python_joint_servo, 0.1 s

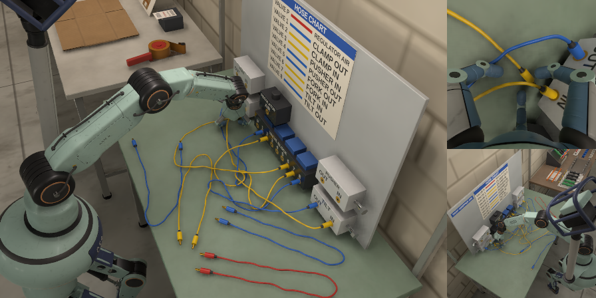R joints -35 50 63 23 47 -11, 500 485 12, -1 45 -89, 86 46 22, 53, tips 0 -39 131, 28 16 133, -28 16 133. Torso joints 221. Base. Camera 447 -811 1105, 1 72 -70, 100 -2 0
arm.servo_j([-0.615, 0.868, 1.097, 0.403, 0.813, -0.188])
arm.gripper.move(0.053)
arm.move_thumb(0.000, -0.039, 0.131)
arm.move_index(0.028, 0.016, 0.133)
arm.move_middle(-0.028, 0.016, 0.133)
torso.move(0.221)
base.move(0.000, 0.000, 0.000)

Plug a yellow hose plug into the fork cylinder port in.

arm.servo_j([-0.618, 0.860, 1.112, 0.404, 0.807, -0.189])
arm.gripper.move(0.051)
arm.move_thumb(0.000, -0.035, 0.132)
arm.move_index(0.028, 0.016, 0.132)
arm.move_middle(-0.027, 0.016, 0.133)
